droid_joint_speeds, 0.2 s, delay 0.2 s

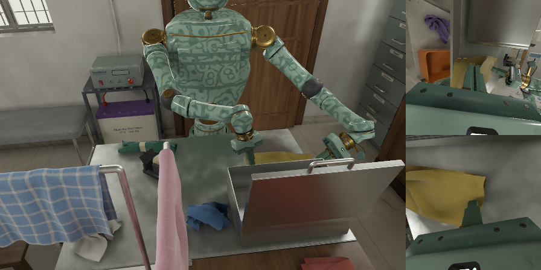R joints 71 -10 -79 62 81 -88 76, 505 148 18, 14 24 -96, 34 -92 -18, 0. L joints 43 42 -13 52 132 -109 19, 546 384 37, 21 -79 -58, -7 -60 80, 2. Torso joints 291. Base. Camera 1332 -43 769, -81 0 -59, 2 100 -3

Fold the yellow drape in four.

[0.00, 0.00, 0.00, 0.00, 0.00, 0.00, 0.00, 0.97, -0.24, 0.15, 0.18, 0.45, 0.04, -0.02, -0.34, 0.97, 0.000, 0.000, 0.000, 0.00]
